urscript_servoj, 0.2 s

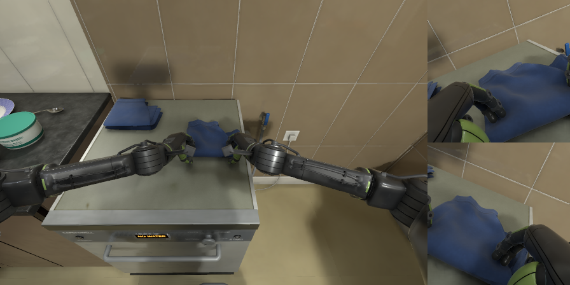R joints 60 39 -80 108 17 -56 88, 539 -58 22, 23 34 -91, 97 0 24, 42, tips 15 19 124, 23 76 125, 6 76 125, -10 41 66, -21 39 59. L joints 65 43 -87 109 17 -52 94, 540 82 22, 24 -34 -91, -97 -1 -25, 43, tips 16 -18 124, 24 -76 125, 7 -76 125, -10 -40 66, -21 -39 59. Torso joints 410. Base. Head 0 46. Camera 102 0 530, 70 0 -72, 0 -100 0
servoj([1.0408, 0.6731, -1.4035, 1.8839, 0.3012, -0.9783, 1.5419]) # right
rq_move(144) # right
set_thumb([0.015, 0.019, 0.124]) # right
set_index([0.023, 0.076, 0.125]) # right
set_middle([0.006, 0.076, 0.125]) # right
set_ring([-0.010, 0.041, 0.066]) # right
set_little([-0.021, 0.039, 0.059]) # right
servoj([1.1291, 0.7499, -1.5190, 1.9046, 0.2970, -0.9104, 1.6319]) # left
rq_move(142) # left
set_thumb([0.016, -0.018, 0.124]) # left
set_index([0.024, -0.076, 0.125]) # left
set_middle([0.007, -0.076, 0.125]) # left
set_ring([-0.010, -0.040, 0.066]) # left
set_little([-0.021, -0.039, 0.059]) # left
set_torso([0.410])
set_base([0.000, 0.000, 0.0000])
set_head([-0.0003, 0.8014])

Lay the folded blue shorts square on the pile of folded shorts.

servoj([1.0227, 0.6690, -1.4026, 1.8721, 0.2545, -0.9615, 1.5540]) # right
rq_move(167) # right
set_thumb([0.015, 0.022, 0.125]) # right
set_index([0.023, 0.071, 0.125]) # right
set_middle([0.006, 0.071, 0.125]) # right
servoj([1.1102, 0.7462, -1.5150, 1.8942, 0.2498, -0.8984, 1.6460]) # left
rq_move(167) # left
set_thumb([0.015, -0.022, 0.125]) # left
set_index([0.024, -0.071, 0.125]) # left
set_middle([0.007, -0.072, 0.125]) # left
set_ring([-0.010, -0.040, 0.065]) # left
set_base([0.000, 0.000, -0.0002])
